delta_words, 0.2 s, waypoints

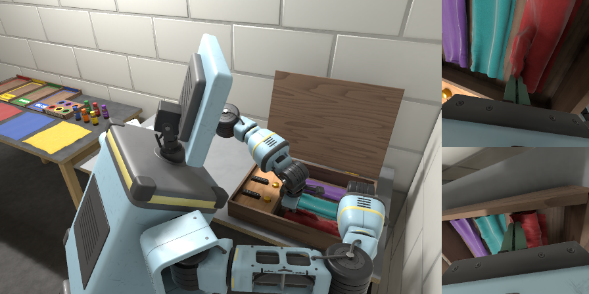R 409 844 739, 13 96 26, -44 29 -85, 2. L 235 842 830, 13 96 25, -45 28 -85, 2. Base. Camera 891, -2 56 83, 100 3 0

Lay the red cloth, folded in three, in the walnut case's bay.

R left 2 down 4 near 5 close 2 L left 2 down 4 near 5 tipaway 0 close 2 B500500500
